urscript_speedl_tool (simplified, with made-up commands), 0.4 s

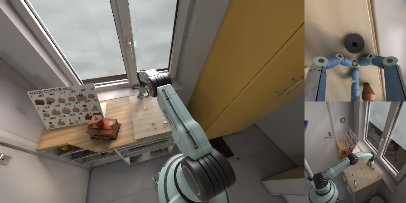R -84 726 675, 0 100 -1, 53 1 85, 18, tips 0 -16 132, 15 8 132, -15 9 132. Base. Camera 733, 0 76 65, 100 0 0

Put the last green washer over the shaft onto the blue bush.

speedl(in_tool([0.000, 0.000, 0.000, 0.00, 0.00, 0.00]), a=5)
rq_move(244)
set_thumb([0.000, 0.009, 0.001])
set_index([-0.005, -0.003, 0.000])
set_middle([0.006, -0.003, 0.001])
set_base([0.000, 0.000, 0.000])
